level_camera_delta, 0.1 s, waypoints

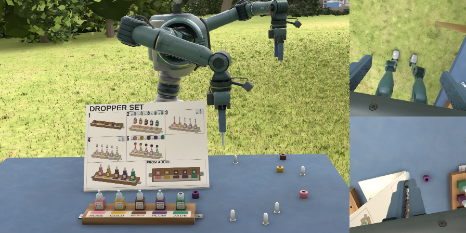R 132 398 1363, 1 100 0, -4 0 -100, 6. L 443 262 1974, 0 100 0, -8 0 -100, 110. Base. Camera 612, -1 25 97, 100 4 0

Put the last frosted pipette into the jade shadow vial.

R425519414500530501494 L500500500 B500500500
